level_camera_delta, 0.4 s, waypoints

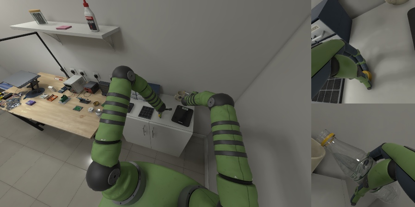R 389 754 736, 43 84 33, 52 -53 67, 55, tips 15 -3 146, 22 65 143, 7 68 144. L 45 825 587, 0 100 -7, 6 -7 -100, 27, tips 15 -22 147, 23 -63 144, 6 -65 144. Camera 842, 0 74 67, 100 0 0

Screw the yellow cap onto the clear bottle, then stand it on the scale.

R500490498495500493485t500508502i499493498m500497499 L501500500500501499486t501488500i499507498m500504499
